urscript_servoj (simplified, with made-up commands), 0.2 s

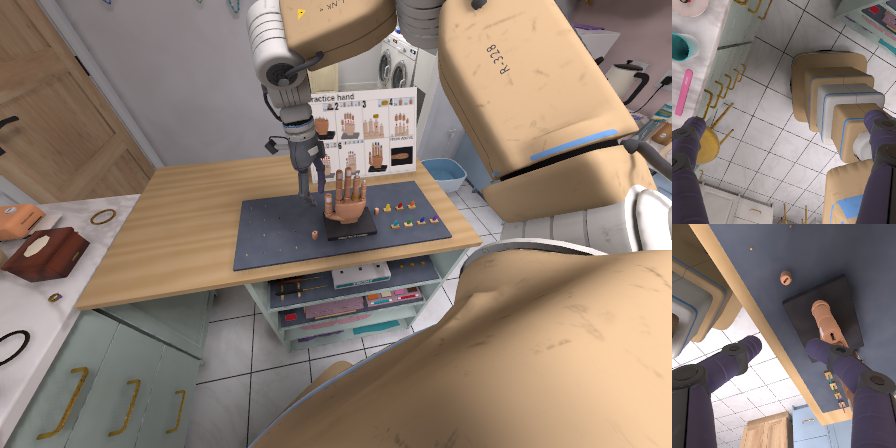R joints 128 17 -138 85 -67 42 -155, 424 -283 183, -12 -8 -99, 54 -84 0, 36, tips 0 -27 146, 0 26 147. L joints 159 36 -124 113 -84 52 -117, 305 299 336, 0 0 -100, 0 -100 0, 126, tips 0 75 146, 0 -74 147. Torso joints 519. Base. Head -40 48. Camera 80 -51 537, 51 -43 -74, -65 -76 0
right: servoj([2.2409, 0.2902, -2.4158, 1.4803, -1.1665, 0.7411, -2.7009])
right: rq_move(182)
right: set_thumb([0.000, -0.027, 0.146])
right: set_index([0.000, 0.026, 0.147])
left: servoj([2.7764, 0.6309, -2.1632, 1.9720, -1.4641, 0.9020, -2.0431])
left: rq_move(0)
left: set_thumb([0.000, 0.075, 0.146])
left: set_index([0.000, -0.074, 0.147])
set_torso([0.519])
set_base([0.000, 0.000, 0.0000])
set_head([-0.7034, 0.8354])

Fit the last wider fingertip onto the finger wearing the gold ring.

right: servoj([2.1221, 0.2719, -2.4185, 1.4562, -1.0890, 0.6354, -2.7402])
left: servoj([2.7755, 0.6306, -2.1634, 1.9714, -1.4638, 0.9018, -2.0435])
